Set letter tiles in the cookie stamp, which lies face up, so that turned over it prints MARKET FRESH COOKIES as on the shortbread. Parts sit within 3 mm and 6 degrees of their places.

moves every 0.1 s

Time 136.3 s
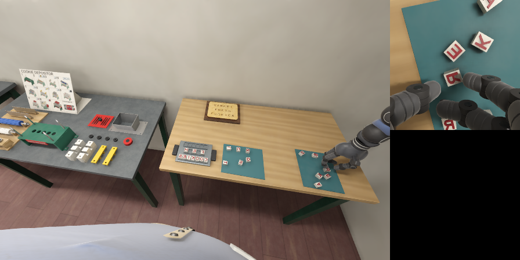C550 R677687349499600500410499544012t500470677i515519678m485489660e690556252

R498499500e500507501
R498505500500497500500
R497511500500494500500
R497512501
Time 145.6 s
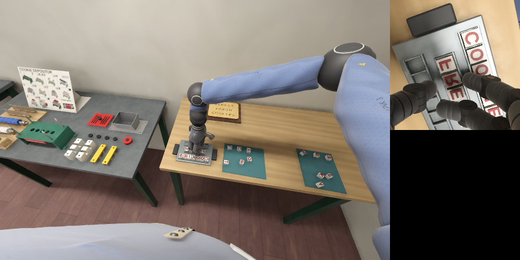C550 R504683374500600499448499414016t500466678i515519678m485489660e599553350

R514485495500480500500t500504499
R519489494499473500500e514479495
R524494493499467500500
R526497493500463500500
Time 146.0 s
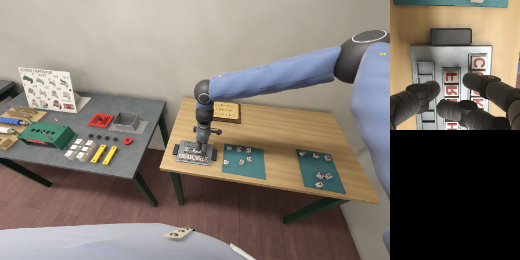C550 R512680372500600499483499401012t500469677i515519678m485489660e605546348

R527499491500462500500
R527498492500462500500
R527499492499462500500e517482491
R527499492499462500500
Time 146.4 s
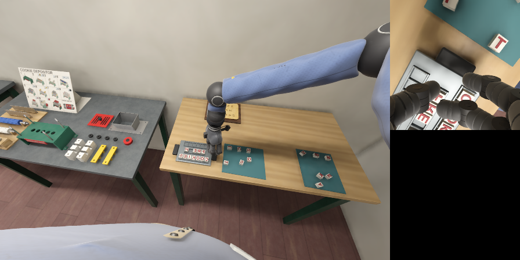C550 R524680369501600500537499407012t500469677i515519678m485489660e612539345

R526498492500462500500
R527499491500462500500
R528499492500462500500e516484489
R527499492499462500500
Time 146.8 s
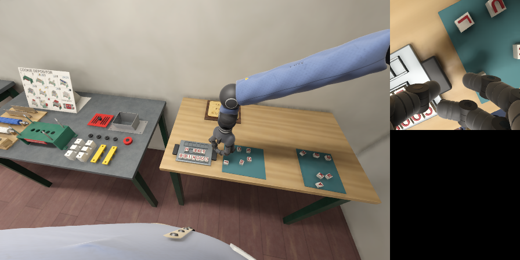C550 R536679366501600500580500440012t500469677i515519678m485489660e620531340

R527498492499462500500
R526499492499462500500
R527499492500462500500e528503484
R527499492500462500500e530510483
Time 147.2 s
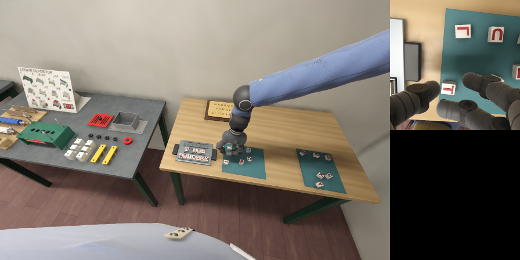C550 R547679363501600500600499491012t500469677i515519678m485489660e628527335

R527499491500462500500e535515480
R527500493500462500500e528508482
R527504492500462500500
R524506493500465500500
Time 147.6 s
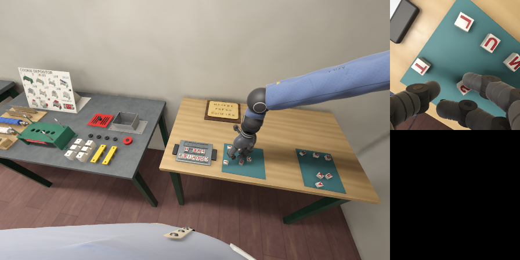C550 R559680360500600501590500544012t500469677i515519678m485489660e639530328

R519509493500471499500
R514510496500479499500
R508511497500487500500
R504507498500493500500
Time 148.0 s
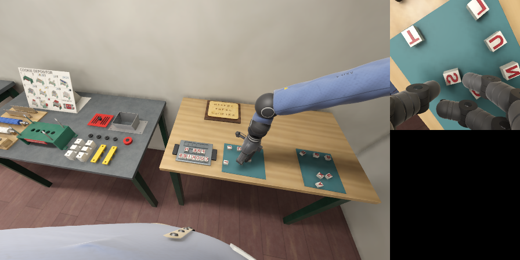C550 R566684358500600501571499571012t500469677i515519678m485489660e643530325

R501503498
hold
hold
hold
hold
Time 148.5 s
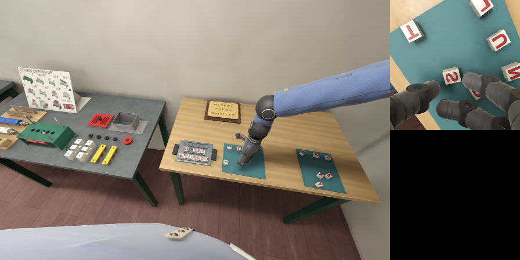C550 R566686358500600501569499572012t500469677i515519678m485489660e643531325

R499505500500503500500
R499511500500505500500
R499514499
R499512499
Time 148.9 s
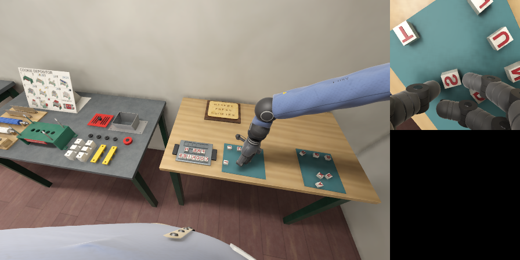C550 R566690358500600501572499569012t500469677i515519678m485489660e643534326

R498509499
R498505499
R498502499
hold
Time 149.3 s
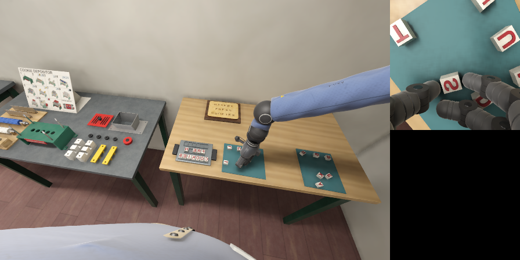C550 R566693358500600501572499569012t500469677i515519678m485489660e642537326

hold
hold
Rt500504500i500497500
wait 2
Ri500497500
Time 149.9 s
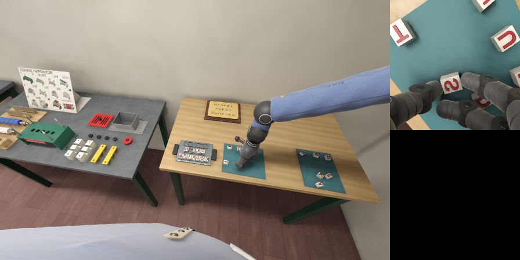C550 R566693358500600501572499569007t500473677i515516678m485489660e642537326

Ri500497499
Rt500501500i500496499
Rt500502499i500496499
Rt500503499i500496499
